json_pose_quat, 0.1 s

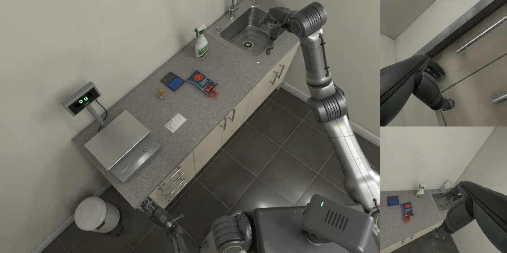R 744 68 1578, 19 14 -97, 98 -1 19, 114, tips 18 -13 147, 25 124 148, 5 125 149, -15 125 145, -33 123 122. L 296 676 735, 68 66 -32, -23 -22 -95, 76, tips 18 -8 148, 26 -101 149, 5 -103 149, -15 -104 145, -33 -106 129. Camera 19 353 2248, 46 3 -89, -4 -100 -6
{"right": {"position": [0.744, 0.068, 1.578], "rotation": [0.018, 0.700, 0.704, 0.116], "gripper": 0.114, "thumb": [0.018, -0.013, 0.147], "index": [0.025, 0.124, 0.148], "middle": [0.005, 0.125, 0.149], "ring": [-0.015, 0.125, 0.145], "little": [-0.033, 0.123, 0.122]}, "left": {"position": [0.296, 0.676, 0.735], "rotation": [0.539, -0.748, 0.315, -0.225], "gripper": 0.076, "thumb": [0.018, -0.008, 0.148], "index": [0.026, -0.101, 0.149], "middle": [0.005, -0.103, 0.149], "ring": [-0.015, -0.104, 0.145], "little": [-0.033, -0.106, 0.129]}}

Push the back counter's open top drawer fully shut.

{"right": {"position": [0.745, 0.069, 1.577]}, "left": {"position": [0.295, 0.676, 0.732], "rotation": [0.530, -0.756, 0.315, -0.220], "gripper": 0.078, "thumb": [0.018, -0.007, 0.148], "index": [0.025, -0.106, 0.149], "middle": [0.005, -0.104, 0.149], "ring": [-0.015, -0.104, 0.144], "little": [-0.033, -0.107, 0.130]}}
